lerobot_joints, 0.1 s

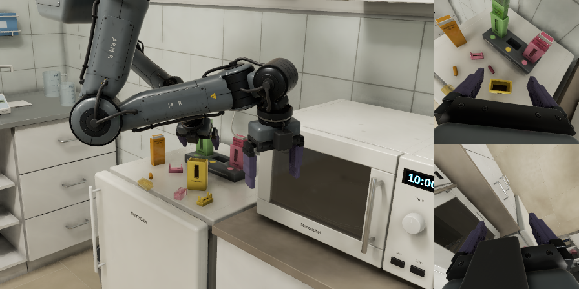R joints -22 -5 24 130 37 -108 40, 251 -389 253, 10 7 -99, -98 16 -9, 94. L joints 32 25 -91 98 -7 -103 -45, 369 124 157, 49 49 -72, 71 -71 0, 94. Torso joints 710. Base. Camera -319 -1089 615, 50 81 -31, 85 -52 2
{"right_j1.pos": -22.2, "right_j2.pos": -4.6, "right_j3.pos": 23.7, "right_j4.pos": 130.5, "right_j5.pos": 37.3, "right_j6.pos": -108.3, "right_j7.pos": 39.8, "right_grip.pos": 100, "left_j1.pos": 32.3, "left_j2.pos": 24.7, "left_j3.pos": -91.3, "left_j4.pos": 98.0, "left_j5.pos": -7.3, "left_j6.pos": -102.6, "left_j7.pos": -44.7, "left_grip.pos": 100, "t1.pos": 709.5, "forward.pos": 0.0, "left.pos": 0.0, "turn_left.pos": 0.0}

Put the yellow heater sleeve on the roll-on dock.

{"right_j1.pos": -22.2, "right_j2.pos": -4.6, "right_j3.pos": 23.6, "right_j4.pos": 130.4, "right_j5.pos": 37.3, "right_j6.pos": -108.3, "right_j7.pos": 39.8, "right_grip.pos": 100, "left_j1.pos": 30.8, "left_j2.pos": 22.6, "left_j3.pos": -91.6, "left_j4.pos": 95.2, "left_j5.pos": -6.1, "left_j6.pos": -104.1, "left_j7.pos": -42.8, "left_grip.pos": 100, "t1.pos": 709.6, "forward.pos": -0.1, "left.pos": -0.1, "turn_left.pos": 0.0}
